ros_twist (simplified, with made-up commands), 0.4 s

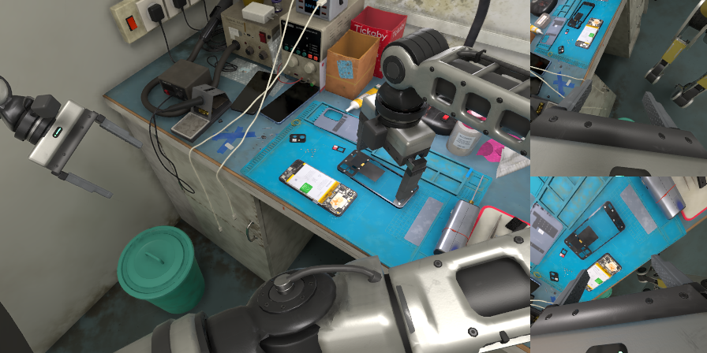R 246 -491 891, 0 0 -100, -100 8 0, 110. L 452 -88 927, -40 -55 -73, -56 78 -29, 90. Camera -8 -188 1353, 58 -20 -79, -44 -89 -9

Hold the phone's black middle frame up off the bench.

right_twist: {linear: {x: -0.009, y: -0.048, z: -0.046}, angular: {x: 0.00, y: 0.00, z: 0.68}}
right_gripper: {position: 0.110}
left_twist: {linear: {x: 0.002, y: -0.023, z: -0.039}, angular: {x: -0.36, y: 0.41, z: 0.36}}
left_gripper: {position: 0.090}
